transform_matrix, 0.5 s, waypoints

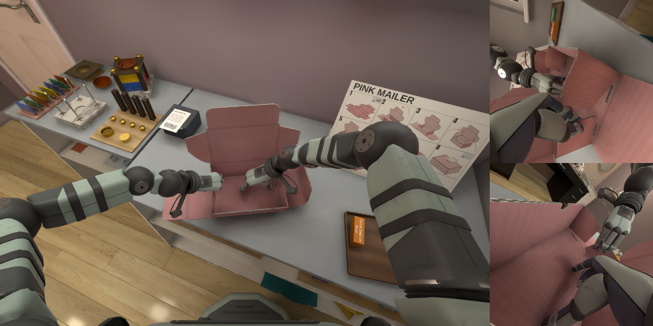R 512 -34 11, 9 2 -100, -9 100 1, 60, tips 13 -11 102, 13 86 105, 5 37 62, -9 34 55. L 505 105 51, 51 5 -86, -9 100 0, 0, tips 13 -33 105, 18 -43 106, 4 -43 104, -10 -43 102. Base. Head 0 54. Camera 121 1 710, 58 0 -81, 0 -100 0
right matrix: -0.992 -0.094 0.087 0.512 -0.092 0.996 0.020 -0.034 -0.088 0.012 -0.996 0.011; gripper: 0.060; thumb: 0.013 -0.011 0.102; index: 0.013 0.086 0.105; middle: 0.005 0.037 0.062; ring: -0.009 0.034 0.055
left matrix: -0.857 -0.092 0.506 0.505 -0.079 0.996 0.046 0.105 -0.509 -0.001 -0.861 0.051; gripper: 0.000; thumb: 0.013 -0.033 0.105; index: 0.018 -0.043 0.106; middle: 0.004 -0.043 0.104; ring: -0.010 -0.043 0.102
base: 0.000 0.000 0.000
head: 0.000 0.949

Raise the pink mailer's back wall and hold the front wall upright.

right matrix: -0.993 -0.094 0.077 0.513 -0.093 0.996 0.011 -0.035 -0.078 0.004 -0.997 0.011; gripper: 0.049; thumb: 0.016 -0.006 0.103; index: 0.014 0.074 0.108; ring: -0.009 0.034 0.054
left matrix: -0.863 -0.092 0.496 0.505 -0.078 0.996 0.049 0.105 -0.498 0.003 -0.867 0.044; thumb: 0.019 -0.048 0.099; index: 0.017 -0.035 0.103; middle: 0.003 -0.041 0.104
